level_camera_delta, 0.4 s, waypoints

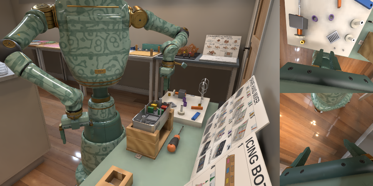R -281 509 680, 0 100 0, 96 0 29, 110. L 151 357 944, -1 100 0, -44 -1 -90, 22. Base. Camera 1283, 0 38 92, 100 0 0

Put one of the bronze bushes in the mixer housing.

R500500500 L536537597500500500500
